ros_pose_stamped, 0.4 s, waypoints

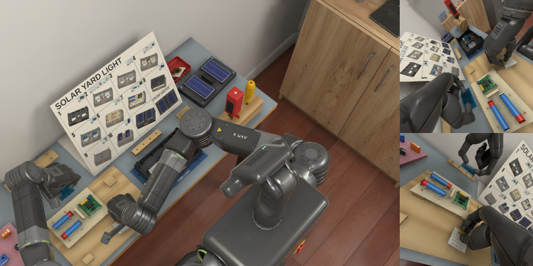R 374 161 850, -1 0 -100, 99 -15 -1, 4, tips 15 35 125, 24 54 125, 6 54 126, -10 40 64, -21 39 58. L 527 233 926, 0 12 -99, 0 99 12, 15, tips 17 -26 107, 17 -66 108, 6 -45 63, -10 -43 56, -22 -41 51. Base. Camera -116 462 2347, 30 -41 -86, -73 -68 6
right_pose: {position: {x: 0.3736, y: 0.1611, z: 0.8502}, orientation: {x: -0.759, y: -0.651, z: 0.002, w: 0.003}}
right_gripper: {position: 0.0041}
right_thumb: {thumb_x: 0.0147, thumb_y: 0.0352, thumb_z: 0.1246}
right_index: {index_x: 0.0239, index_y: 0.0545, index_z: 0.1255}
right_middle: {middle_x: 0.0062, middle_y: 0.0542, middle_z: 0.1256}
right_ring: {ring_x: -0.0096, ring_y: 0.0401, ring_z: 0.0642}
right_little: {little_x: -0.0209, little_y: 0.0390, little_z: 0.0579}
left_pose: {position: {x: 0.5274, y: 0.2335, z: 0.9265}, orientation: {x: 0.001, y: 0.998, z: 0.058, w: 0.000}}
left_gripper: {position: 0.0147}
left_thumb: {thumb_x: 0.0170, thumb_y: -0.0260, thumb_z: 0.1069}
left_index: {index_x: 0.0173, index_y: -0.0664, index_z: 0.1083}
left_middle: {middle_x: 0.0063, middle_y: -0.0451, middle_z: 0.0627}
left_ring: {ring_x: -0.0104, ring_y: -0.0431, ring_z: 0.0560}
left_little: {little_x: -0.0218, little_y: -0.0415, little_z: 0.0513}
base: {forward: 0.0000, left: 0.0000, turn_left: 0.000}

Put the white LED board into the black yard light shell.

right_pose: {position: {x: 0.3758, y: 0.1516, z: 0.8654}, orientation: {x: -0.759, y: -0.651, z: 0.002, w: 0.002}}
right_gripper: {position: 0.0000}
right_thumb: {thumb_x: 0.0156, thumb_y: 0.0438, thumb_z: 0.1222}
right_index: {index_x: 0.0231, index_y: 0.0513, index_z: 0.1243}
right_middle: {middle_x: 0.0058, middle_y: 0.0500, middle_z: 0.1235}
right_ring: {ring_x: -0.0096, ring_y: 0.0400, ring_z: 0.0600}
right_little: {little_x: -0.0203, little_y: 0.0390, little_z: 0.0545}
left_pose: {position: {x: 0.5277, y: 0.2336, z: 0.9264}, orientation: {x: 0.001, y: 0.998, z: 0.058, w: 0.000}}
left_gripper: {position: 0.0000}
left_thumb: {thumb_x: 0.0173, thumb_y: -0.0318, thumb_z: 0.1042}
left_index: {index_x: 0.0183, index_y: -0.0602, index_z: 0.1059}
left_middle: {middle_x: 0.0063, middle_y: -0.0451, middle_z: 0.0626}
left_ring: {ring_x: -0.0098, ring_y: -0.0426, ring_z: 0.0557}
left_little: {little_x: -0.0208, little_y: -0.0406, little_z: 0.0518}
base: {forward: 0.0002, left: -0.0001, turn_left: 0.000}
